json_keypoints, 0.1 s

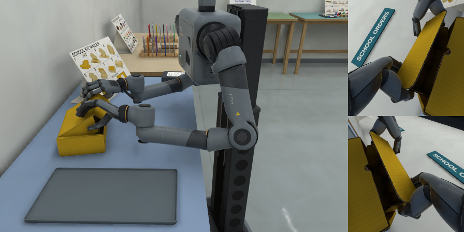R 515 -97 976, 85 1 -53, 43 57 70, 40, tips 18 19 123, 26 77 125, 6 75 124, -15 75 121. L 521 105 980, 85 -1 -53, -43 57 -70, 41, tips 17 -18 124, 26 -75 125, 6 -75 124, -15 -75 121. Base. Camera 408 1108 1470, -19 -88 -44, -98 21 0
{"right": {"points": [413.9, -98.0, 1040.4, 502.3, -114.3, 955.4, 528.5, -80.0, 997.4], "thumb": [17.7, 19.0, 123.3], "index": [26.2, 76.6, 124.8], "middle": [5.6, 75.0, 124.3], "ring": [-15.1, 75.2, 121.1]}, "left": {"points": [419.1, 105.7, 1043.5, 507.7, 121.8, 958.6, 533.9, 87.5, 1001.1], "thumb": [16.9, -18.1, 123.6], "index": [26.1, -74.9, 124.8], "middle": [5.6, -75.4, 124.5], "ring": [-15.1, -75.1, 121.3]}, "base": [0.0, 0.0, 0.000]}

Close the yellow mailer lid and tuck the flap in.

{"right": {"points": [418.1, -93.0, 1048.4, 505.4, -107.8, 961.8, 532.2, -73.2, 1004.5], "thumb": [19.6, 18.4, 123.4], "index": [26.2, 74.2, 124.6], "middle": [5.6, 76.9, 124.3], "ring": [-15.1, 77.2, 121.1]}, "left": {"points": [422.6, 107.2, 1049.5, 508.2, 125.1, 960.6, 538.8, 87.2, 1008.7], "thumb": [18.9, -14.1, 123.6], "index": [27.1, -82.9, 124.8], "middle": [5.6, -83.4, 124.5], "ring": [-16.1, -83.1, 121.3]}}
